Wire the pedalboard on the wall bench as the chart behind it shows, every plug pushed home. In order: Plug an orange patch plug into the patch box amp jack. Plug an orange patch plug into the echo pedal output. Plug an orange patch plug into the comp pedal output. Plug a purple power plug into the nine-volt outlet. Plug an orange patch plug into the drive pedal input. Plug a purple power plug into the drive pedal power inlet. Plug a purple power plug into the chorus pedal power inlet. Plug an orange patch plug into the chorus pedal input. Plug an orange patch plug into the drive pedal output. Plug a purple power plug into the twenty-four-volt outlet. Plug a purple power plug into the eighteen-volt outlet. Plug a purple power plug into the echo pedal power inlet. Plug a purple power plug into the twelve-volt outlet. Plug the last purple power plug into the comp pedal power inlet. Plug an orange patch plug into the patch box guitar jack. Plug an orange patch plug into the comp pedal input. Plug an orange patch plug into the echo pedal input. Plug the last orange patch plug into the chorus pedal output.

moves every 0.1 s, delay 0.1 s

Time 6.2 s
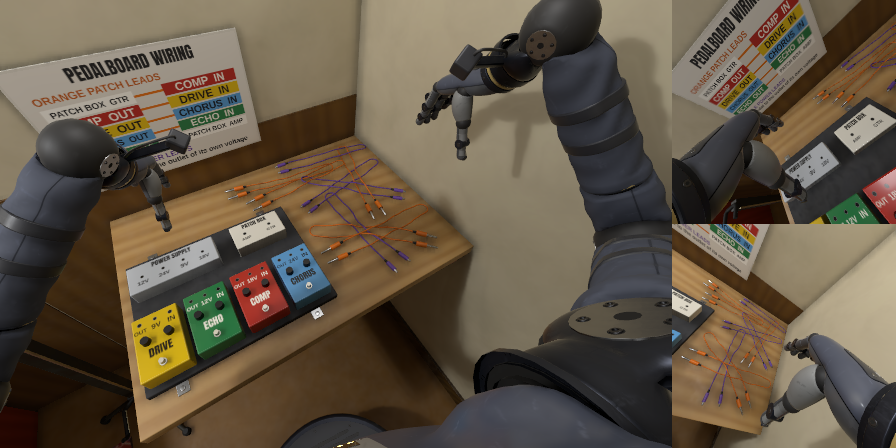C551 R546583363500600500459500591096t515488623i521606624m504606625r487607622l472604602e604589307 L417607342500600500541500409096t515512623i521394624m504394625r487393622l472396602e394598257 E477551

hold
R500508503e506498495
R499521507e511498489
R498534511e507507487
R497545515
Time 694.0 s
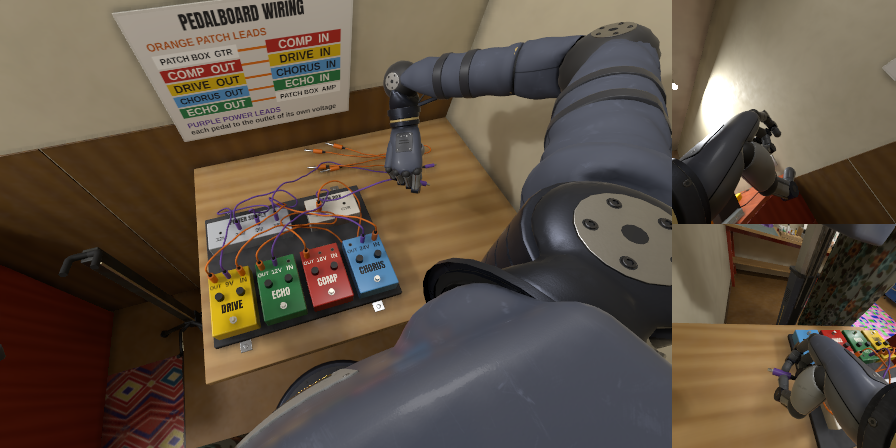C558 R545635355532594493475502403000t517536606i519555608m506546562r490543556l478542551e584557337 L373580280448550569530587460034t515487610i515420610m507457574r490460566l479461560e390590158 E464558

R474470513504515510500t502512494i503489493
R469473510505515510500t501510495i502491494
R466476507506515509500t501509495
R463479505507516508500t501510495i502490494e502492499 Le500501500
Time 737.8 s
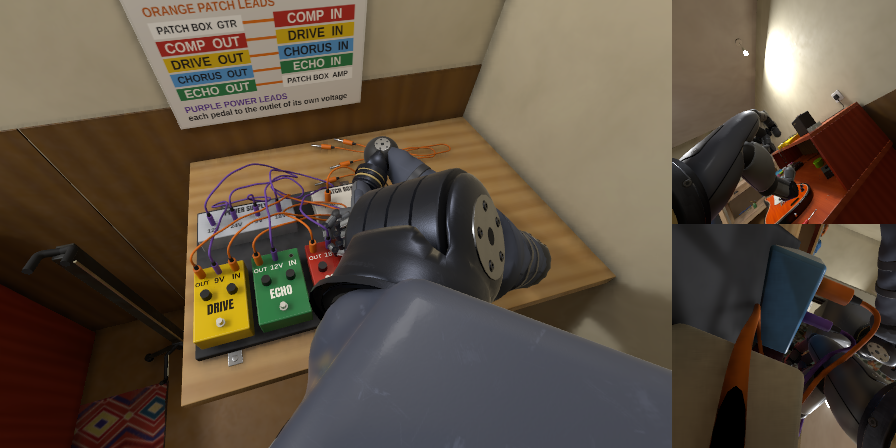C552 R493623325416535459543498410000t515537606i518556609m507545563r490544556l478542551e573610311 L364582208421550534546587480034t515487610i515420610m507457574r490460566l479461560e440592112 E434552

R499492502t499498500i500501500
Rt498497500i500503500
Rt498496500i500504499
R501499500t499492500i499509499m500499503r500499502l500499501
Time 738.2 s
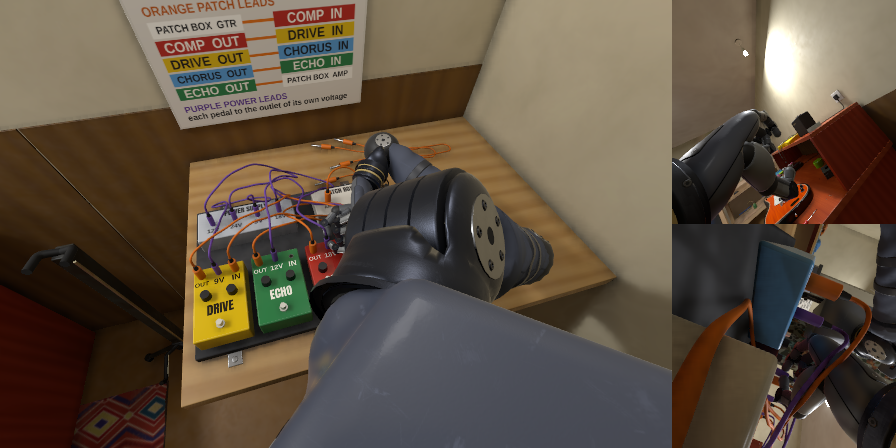C552 R493621325416535459543498410002t516535606i518558609m507545563r490544556l478542551e574608311 L364582208421550534546587480034t515487610i515420610m507457574r490460566l479461560e440592111 E434552

R507495503t500486500i498516498m500499506r500497506l501497503
R513490506t498481506i497520502r500498504l500499504
R515484507502500496500t500487503i498514502m500500506r500498506l500499503
R514480506504500491500t500492502m500500505r500499505l500501504
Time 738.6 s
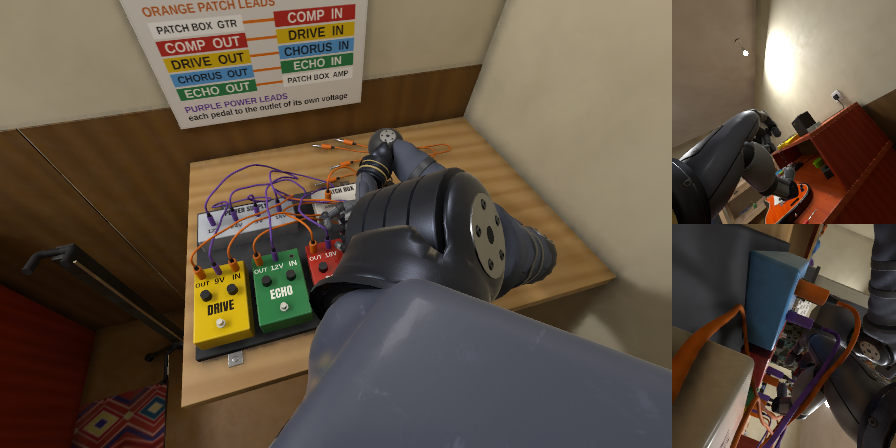C552 R497617327416536459543498410028t514518609i516577609m507544568r490541561l478540554e576606312 L364582208421550534546587480034t515487610i515420610m507457574r490460566l479461560e440592111 E434552

R510478505506500488500m500499505l501499504
R506478503507500486500l501499504
R504478502507500485500r500500501e507477517
R503478501507500485500e505476519
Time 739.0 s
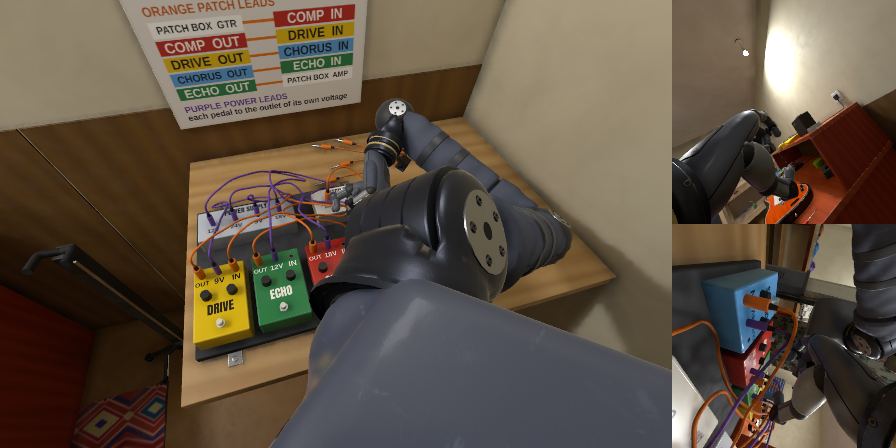C552 R501610329423552463543498410034t515513610i515580610m507543574r490540565l479539558e578600316 L364582208421550534546587480034t515487610i515420610m507457574r490460566l479461560e440592111 E434552

R502478501507500485500e501478520
R501479501507500485500e499479520
R501479500507500485500e498478520
R501479500507500486500e495478521
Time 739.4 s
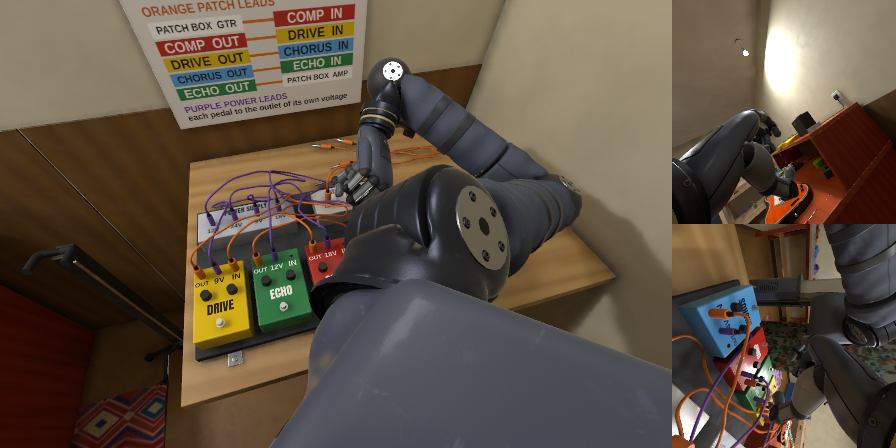C552 R502601330438572470542499409034t515513610i515580610m507543574r490540566l479539559e579589325 L364582208421550534546587480034t515487610i515420610m507457574r490460566l479461560e440592111 E434552

R501479501507500486500
R501480501506500486500
R501483500505500488500e493479517
R501488500504500491500e496481512
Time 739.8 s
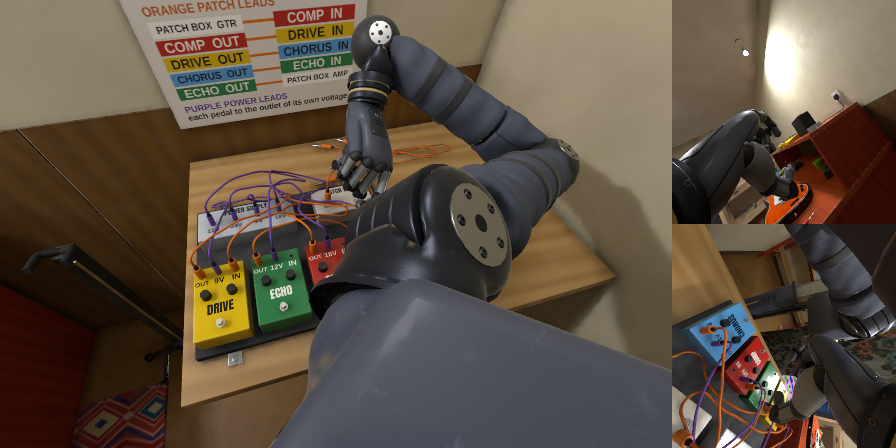C552 R504591331457588480542499409034t515513610i515580610m507543574r490540566l479539559e576578336 L364582208421550534546587480034t515487610i515420610m507457574r490460566l479461560e440592111 E434552

R501494500e498489506
R500498500500500499500
hold
hold
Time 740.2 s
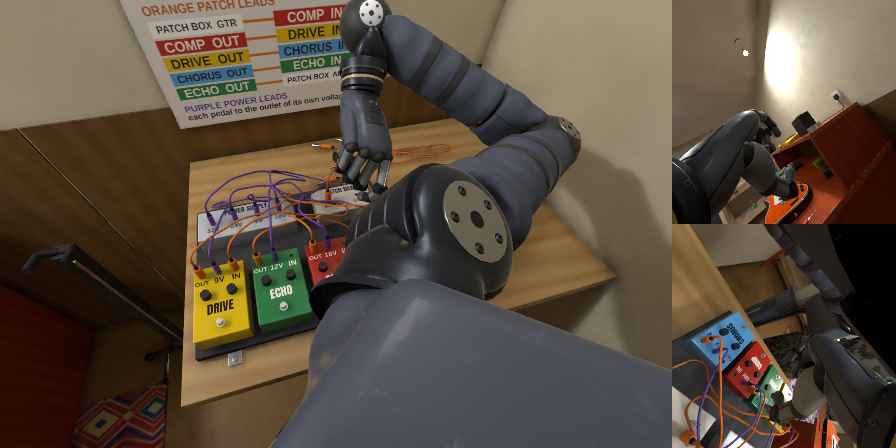C552 R504589331462591482542499409034t515513610i515580610m507543574r490540566l479539559e575575337 L364582208421550534546586480034t515487610i515420610m507457574r490460566l479461560e440592111 E434552

hold
B500500491
B500500475
R501501501 L500500501 B500500458
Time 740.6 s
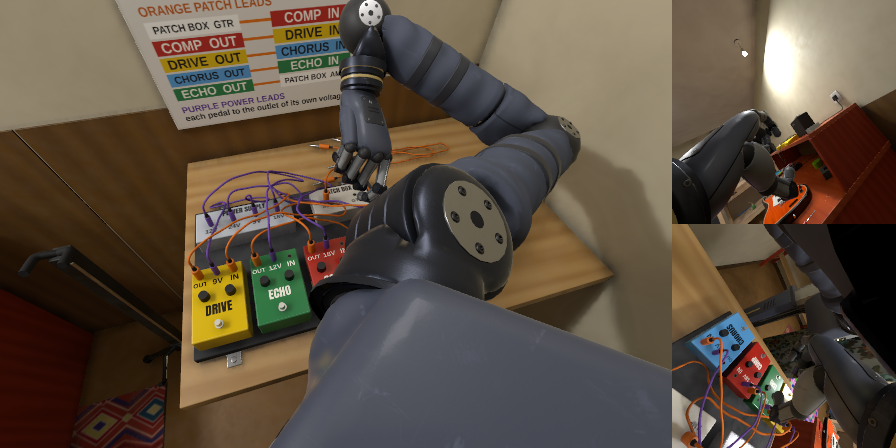C552 R504589331462591482542499409034t515513610i515580610m507543574r490540566l479539559e575575338 L364582208421550534546587480034t515487610i515420610m507457574r490460566l479461560e440592111 E434552

R502501501 L501500502 B500500445
L501500502 B500500437
B500500434
B500500437
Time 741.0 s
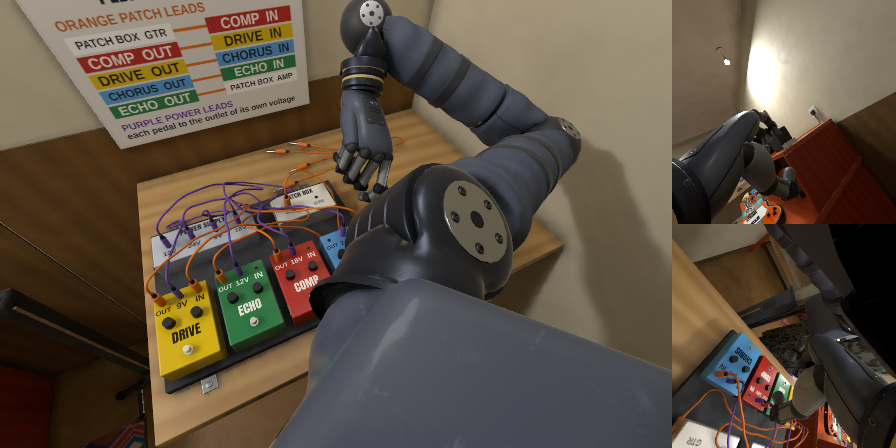C552 R504589331462591482542499409034t515513610i515580610m507543574r490540566l479539559e575575337 L364582209421550534546586480034t515487610i515420610m507457574r490460566l479461560e440592111 E434552

B500500445
B500500457
B500500473
L500500499 B500500489
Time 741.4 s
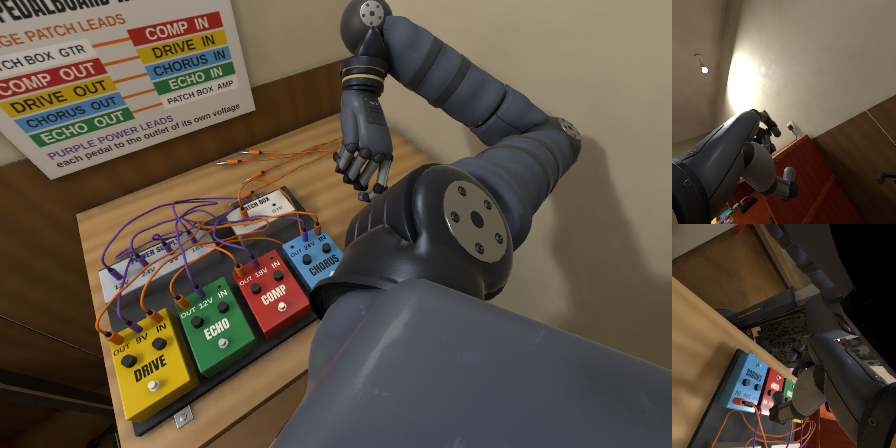C552 R504589331462591482542499409034t515513610i515580610m507543574r490540566l479539559e575575337 L364582209421550534546586480034t515487610i515420610m507457574r490460566l479461560e440592111 E434552

L500500498
hold
R499500500
L500500500
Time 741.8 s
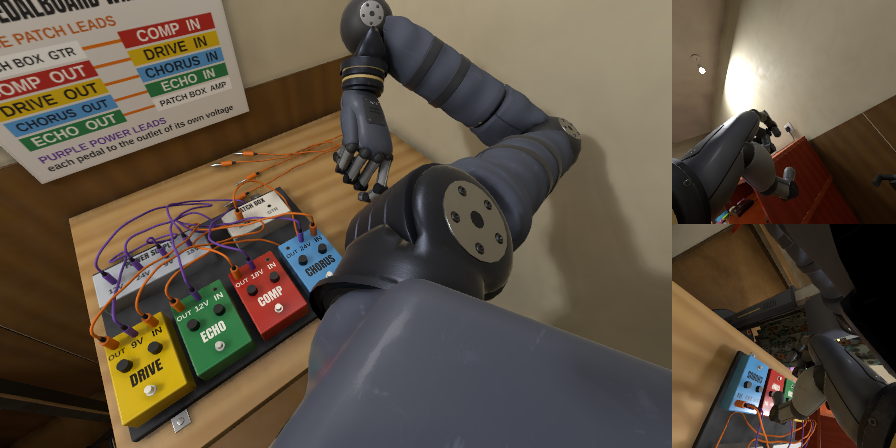C552 R504589331462591482542499409034t515513610i515580610m507543574r490540566l479539559e575575337 L364582208421550534546587480034t515487610i515420610m507457574r490460566l479461560e440592111 E434552

hold
hold
hold
E510500
E534499
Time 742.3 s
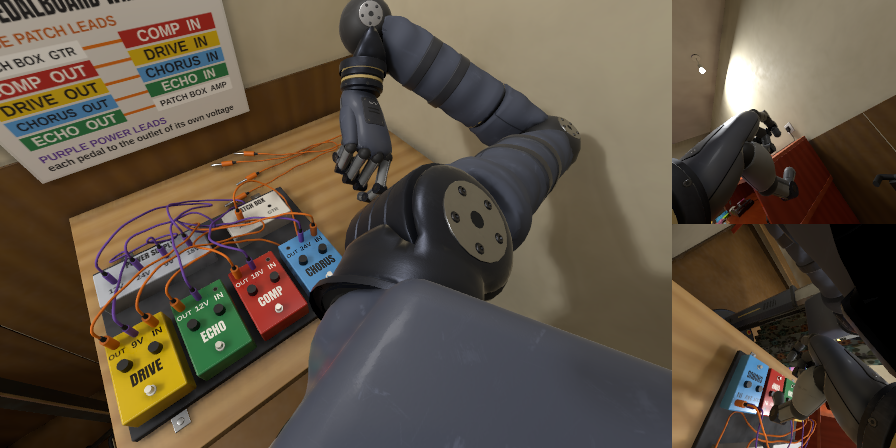C552 R505589331462591482541499409034t515513610i515580610m507543574r490540566l479539559e576575337 L364582209421550535546587480034t515487610i515420610m507457574r490460566l479461560e439592112 E434552

E561499
E576499
E567500
hold
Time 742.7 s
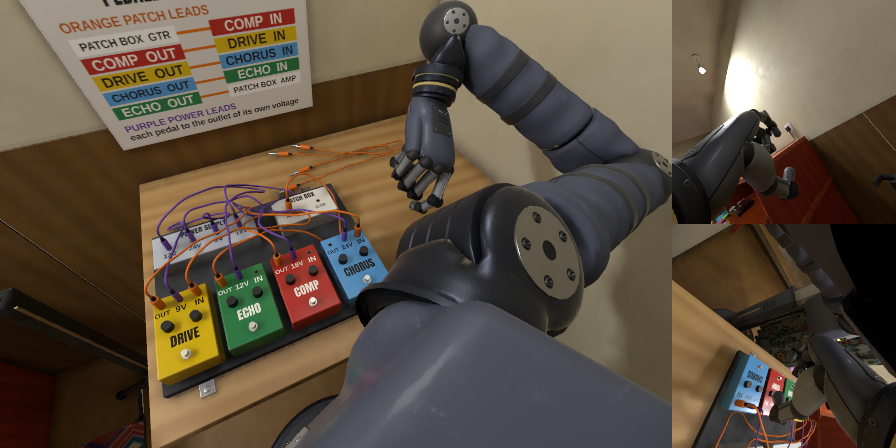C552 R529589327459591492518499402034t515513610i515580610m507543574r490540566l479539559e600575315 L363582242431550553540586469034t515487610i515420610m507457574r490460566l479461560e413592129 E448552

hold
hold
hold
hold
hold
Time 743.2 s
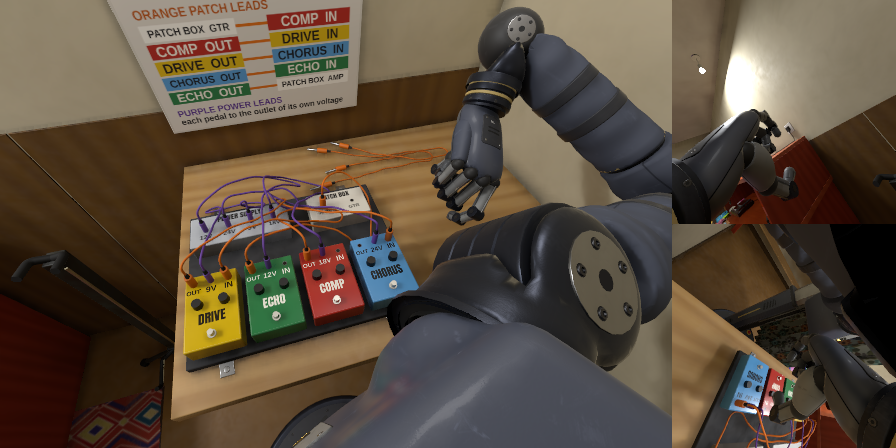C552 R539589323458591496508499400034t515513610i515580610m507543574r490540566l479539559e608575305 L366582256437550559536586466034t515487610i515420610m507457574r490460566l479461560e404592139 E454552

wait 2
R498500501500501500500
R495501502499503499500
R492503504497506498500e496501507
R488504507496509497500e494505510
R484504509495511496500e492505513
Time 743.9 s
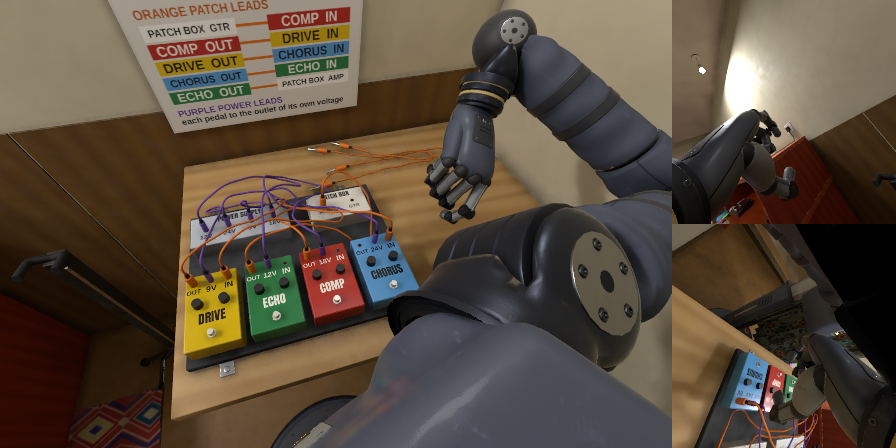C552 R537590324460592496502496400034t515513610i515580610m507543574r490540566l479539559e608575306 L366582256437550559536586466034t515487610i515420610m507457574r490460566l479461560e404592139 E454552

R480504510494514494500e491503515
R477505511493516493500e490502517
R474505512492518492500e489500519
R472505513490521490500e487501520
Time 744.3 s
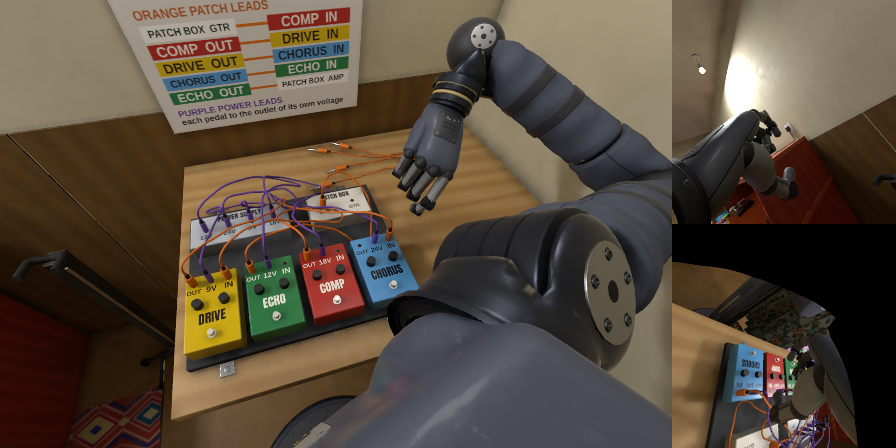C552 R528592329469595494479487403034t515513610i515580610m507543574r490540566l479539559e604576313 L366582256437550559536586466034t515487610i515420610m507457574r490460566l479461560e404592139 E454552

R470505514490523488500e486498521
R469505514489524487500e486495521
R468505515489526487500e486493520
R468504517489528486500e486491519
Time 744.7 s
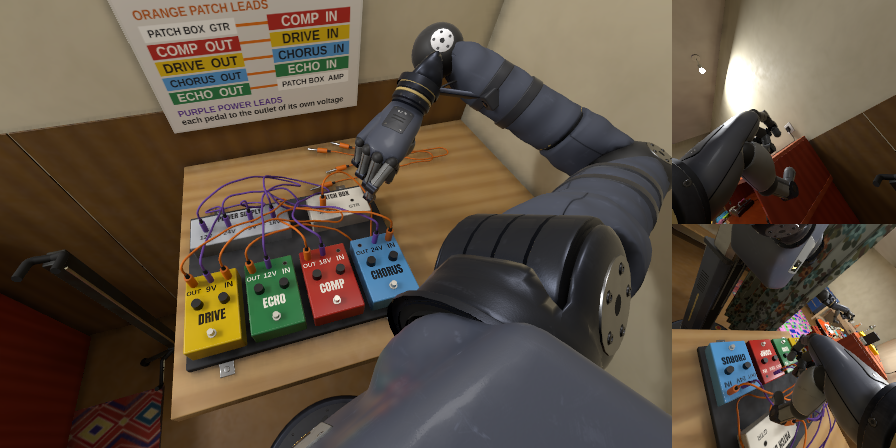C552 R513595335486598486440480423034t515513610i515580610m507543574r490540566l479539559e596573325 L366582256437550559536586465034t515487610i515420610m507457574r490460566l479461560e404592139 E454552

R469504519489530485500e487488518
R471504521489532485500e488486516
R474504523490533485500e491483513
R477504526490534486500e492481511
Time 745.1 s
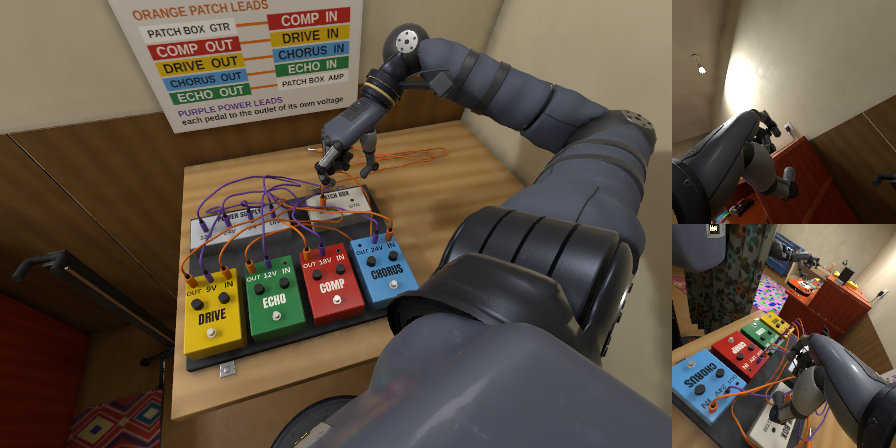C552 R503597343499597474411488456034t515513610i515580610m507543574r490540566l479539559e592568331 L366582256437550559537586465034t515487610i515420610m507457574r490460566l479461560e404592139 E454552

R481504529491535488500e492482509
R485502532492536489500e495482506 Le500499500
R490502534493536491500
R494500536494535493500e498482501
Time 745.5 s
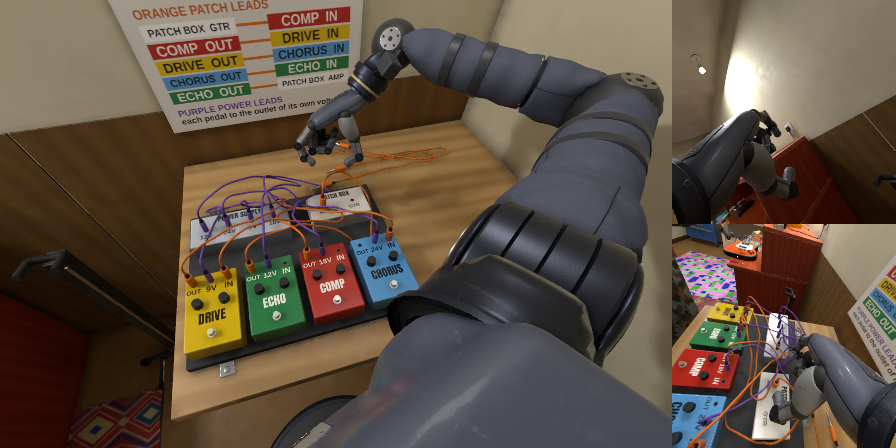C552 R495598355500592461400504508034t515513610i515580610m507543574r490540566l479539559e588559335 L366582256437550559536587466034t515487610i515420610m507457574r490460566l479461560e404592139 E454552

R499500537495533495500e500479500 Le500500500
R503498537496531497500e501481498
R506496535497529499500e504483495
R509496532497527500500e503482495
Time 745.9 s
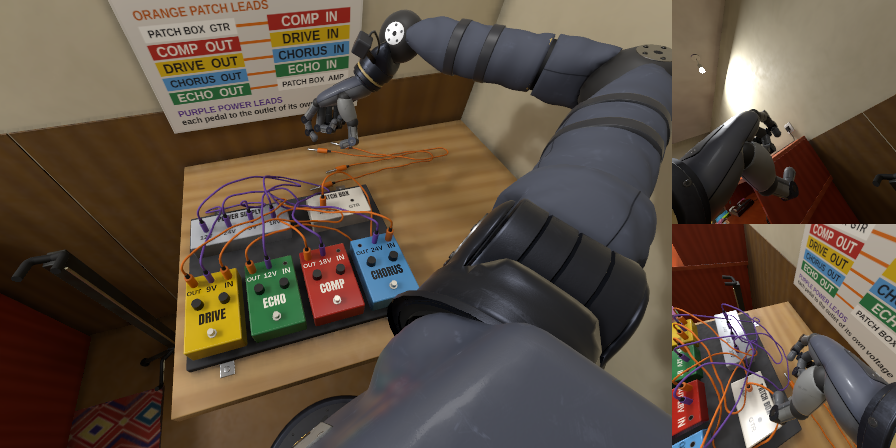C552 R495597373484589457419513558034t515513610i515580610m507543574r490540566l479539559e589549334 L366582256437550559537586465034t515487610i515420610m507457574r490460566l479461560e404592139 E454552

R510496529498523500500e503485495
R510496525499519501500e502488496
R509496520499516501500e503492496
R508496515499512501500e503494496
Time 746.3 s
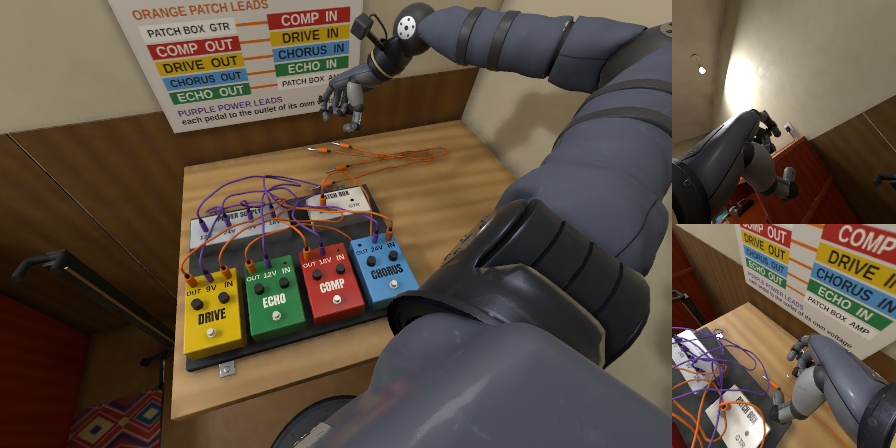C552 R499595384470587462440514579034t515513610i515580610m507543574r490540566l479539559e590544332 L366582256437550559536587466034t515487610i515420610m507457574r490460566l479461560e404592139 E454552

R506498509500507501500e501495498
R503499504500503500500
hold
hold
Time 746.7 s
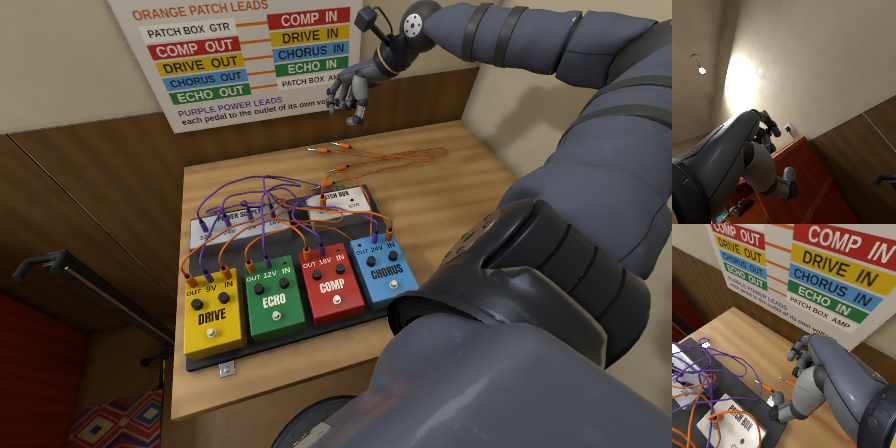C552 R500595387467587464446514583034t515513610i515580610m507543574r490540566l479539559e590543332 L366582256437550559536587466034t515487610i515420610m507457574r490460566l479461560e404592139 E454552

R500512500t501504497i501496498
R500525500t502512497i502488498
R500537500t502512497
R500544500t501509499i500494499
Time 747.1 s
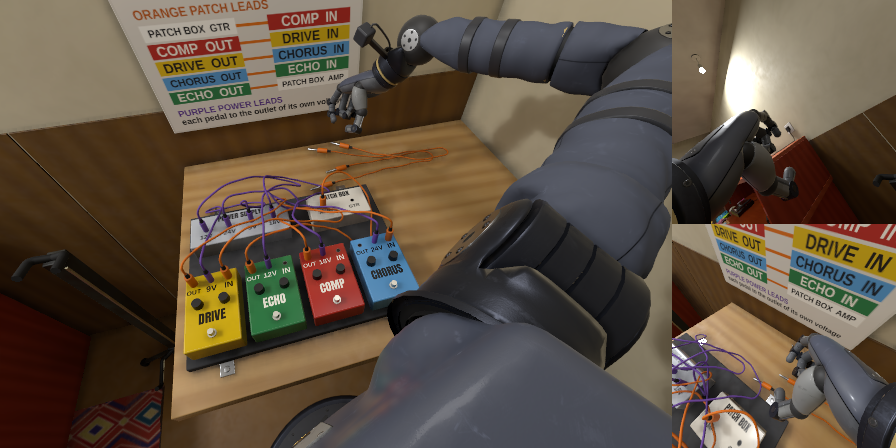C552 R500604387467587463445514583020t517522607i517571608m507543574r490540566l479539559e590546333 L366582256437550559536586466034t515487610i515420610m507457574r490460566l479461560e404592139 E454552

R500548500t500500499i500496499
R500546500t500498500
R500537500t500498500
R500526500t500503500
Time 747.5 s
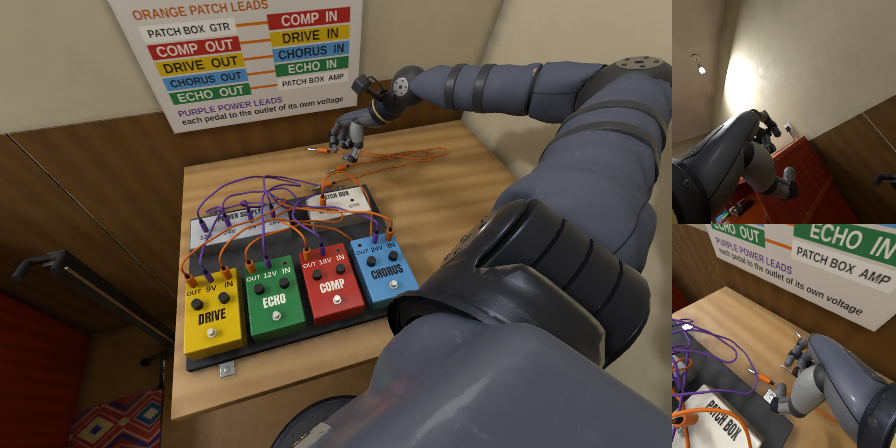C552 R500623387467587463445514583017t517523606i517567608m507543574r490540566l479539559e588556335 L366582256437550559536586465034t515487610i515420610m507457574r490460566l479461560e404592138 E454552

R500513499t500501500i500498500
R500504499t500504499i501495499m500500498r500500498l500500498
R500500500501500500500t500501500i500499500m499500500r499500500l500500501
Ri500502500m500500501r500500501l500500501
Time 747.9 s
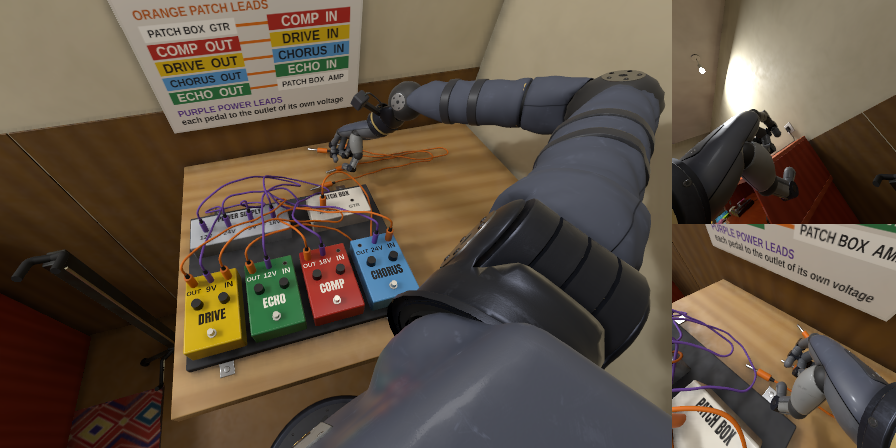C552 R500627387467587464445514583013t517526606i518564607m507543573r490540565l479539558e588558335 L366582256437550559536586465034t515487610i515420610m507457574r490460566l479461560e404592139 E454552

Rr500500501
hold
hold
R490513494501506499500
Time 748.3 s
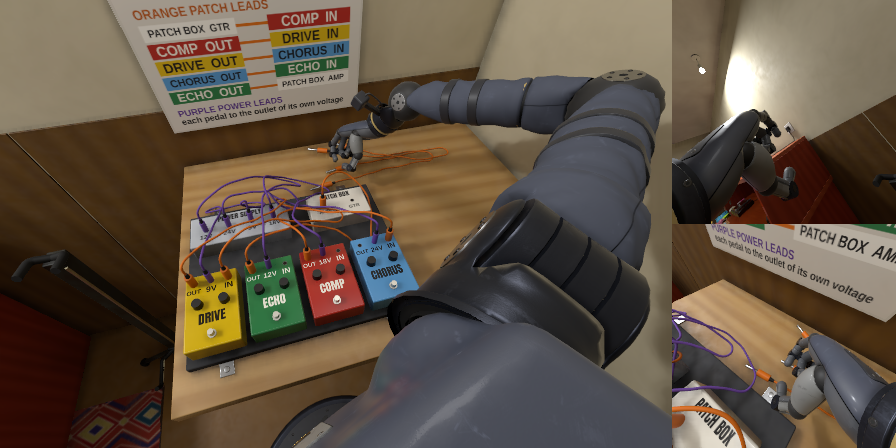C552 R500627387467587464445513583014t517526606i518567607m507543574r490540566l479539560e588558335 L366582256437550559536586465034t515487610i515420610m507457574r490460566l479461560e404592139 E454552

R481525489502510499500
R482526489501507500500
R489520493
R495515495
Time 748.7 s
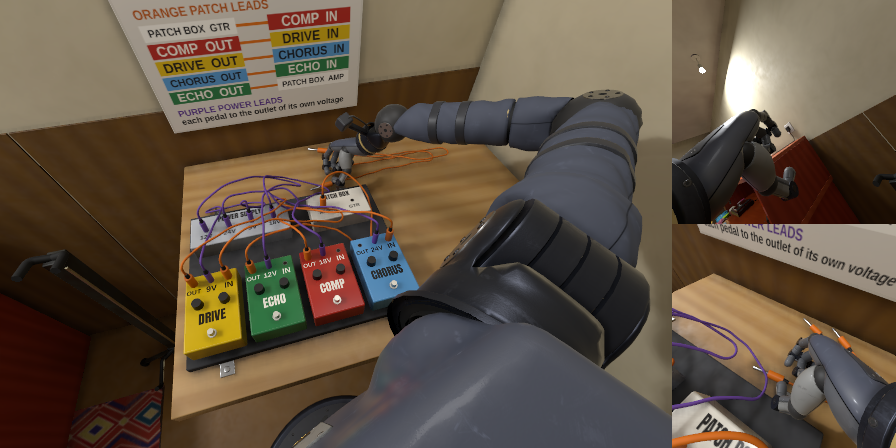C552 R494636383464588468454513588014t517526606i517567607m507543574r490540566l479539560e587564335 L366582256437550559537586465034t515487610i515420610m507457574r490460566l479461560e404592139 E454552

R497510497
R499506498
R499507498
Rt500500501
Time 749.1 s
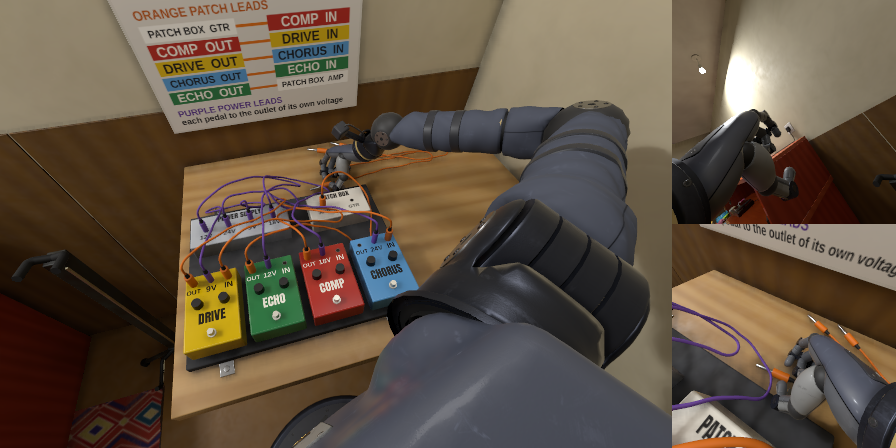C552 R493639383464588469454512588014t517527606i517567607m507543574r490540566l479539560e586568336 L366582256437550559536587466034t515487610i515420610m507457574r490460566l479461560e404592139 E454552

R500507498
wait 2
Rt499504501i500496500
hold
Rt500505500i501495500
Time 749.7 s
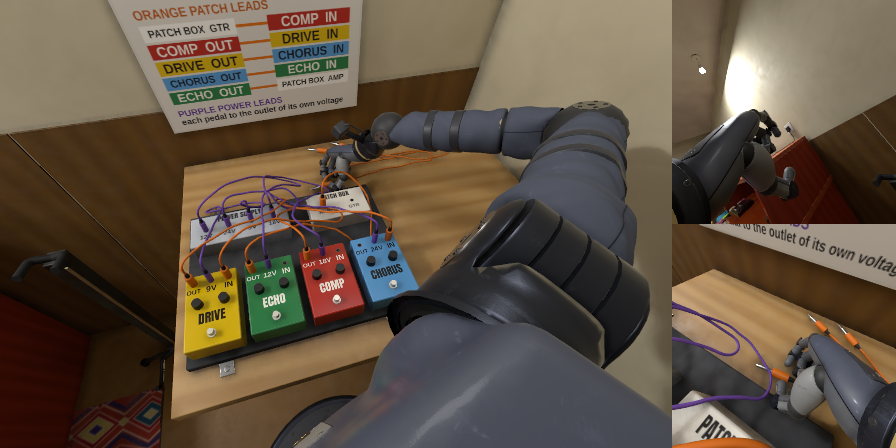C552 R493639383465588468453513588012t518528606i517565607m507543574r490540566l479539560e586568336 L366582256437550559536587466034t515487610i515420610m507457574r490460566l479461560e404592139 E454552

Ri501495500
Rt499503500i500495500
Ri500495500
Rt498503500i500495500
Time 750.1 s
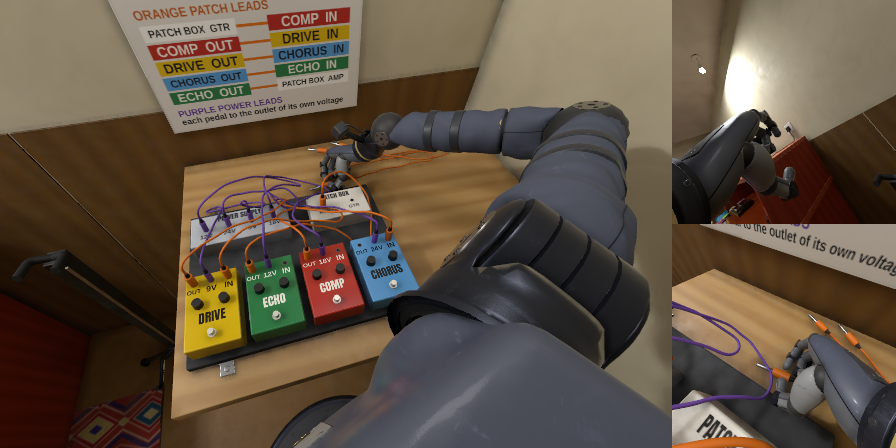C552 R493639382465588468454513588006t519531606i518559608m507543574r490540566l479539560e586568336 L366582256437550559536587466034t515487610i515420610m507457574r490460566l479461560e404592139 E454552

Rt499504500i501495500
Rt499504500i501495500
Rt499501499i500499499
Rt499504498i500497497m500500498r500500498l500500498
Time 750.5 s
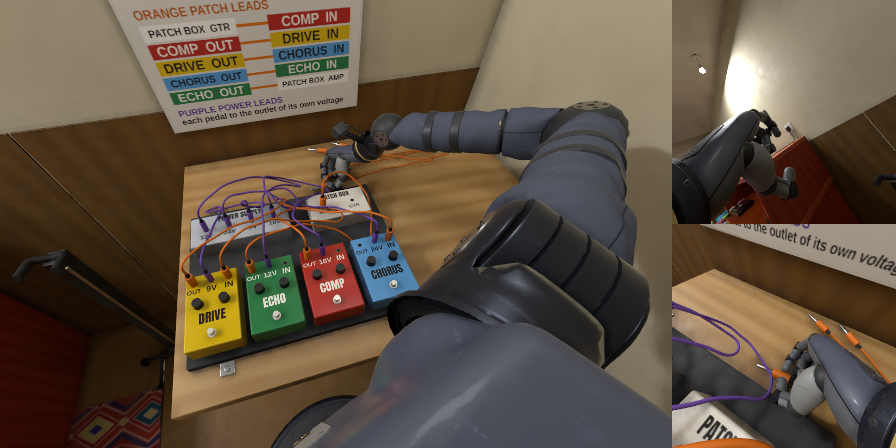C552 R493639382464588469454513588003t519532607i519556609m507543574r490540566l479539560e586568336 L366582256437550559536587466034t515487610i515420610m507457574r490460566l479461560e404592139 E454552

Rt499505497i501496496m500500497r500500497l501500497
Ri501495497m500500497
Ri501494497m500500497r500500497l501501497
Rm500500497r500500497
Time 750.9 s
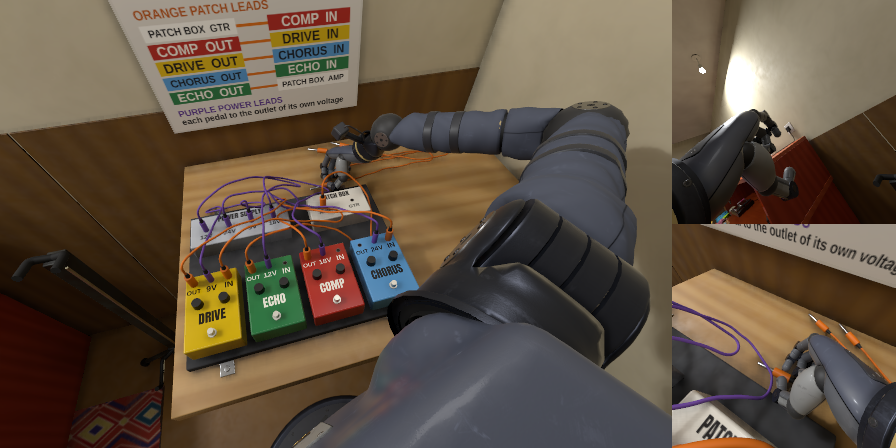C552 R493639382464588469454513588003t519533606i519558608m507543572r490540563l479539557e586568336 L366582256437550559536587466034t515487610i515420610m507457574r490460566l479461560e404592139 E454552

Rm500500497l500500498
Rm500500497r500500497l500500498
R501505500t499506497i502492496m500500497l500500498
R505503502t500512494i503486492m500500497r500501498l500501498
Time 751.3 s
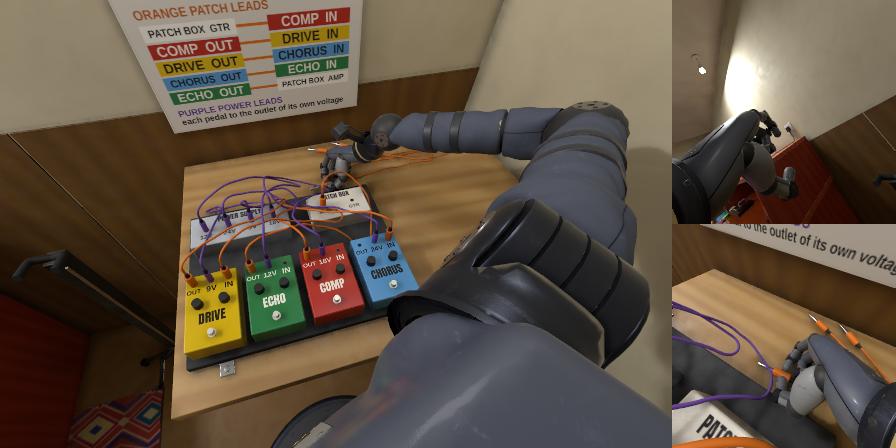C552 R493639382464588469454512588003t519533606i518558608m507544568r490540560l479540554e586568336 L366582256437550559536587466034t515487610i515420610m507457574r490460566l479461560e404592139 E454552

R510501505t500519489i504480487
R514500507t500520488i504480486m500501498r499501498l500501499
R515500507t501521487i505479486m500501498l500501499
R512501504r500501498
